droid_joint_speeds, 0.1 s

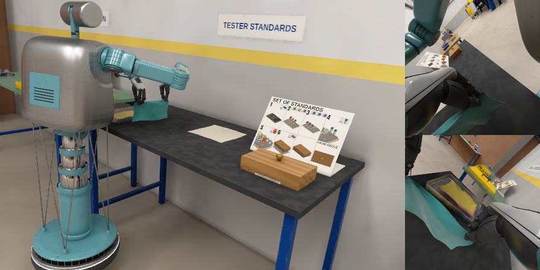R joints 68 59 -61 93 102 -68 -45, 489 -270 154, 0 0 -100, 32 95 0, 0, tips 15 39 125, 21 52 126, 4 54 126. L joints 82 -9 -86 87 87 -59 -17, 298 -206 155, 0 0 -100, 32 95 0, 0, tips 15 -38 125, 22 -52 126, 4 -53 127. Torso joints 350. Base. Camera -1222 -1170 548, 89 33 -30, 37 -93 8

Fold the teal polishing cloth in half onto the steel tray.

[0.01, -0.01, 0.00, -0.02, 0.00, -0.01, 0.00, 1.00, 0.000, 0.000, 0.000, 0.000, 0.000, 0.000, 0.000, 0.000, 0.000, 0.00, 0.00, 0.00, 0.00, 0.00, 0.00, 0.00, 1.00, 0.000, 0.000, 0.000, 0.000, 0.000, 0.000, 0.000, 0.000, 0.000, 0.000, 0.000, 0.000, 0.00]
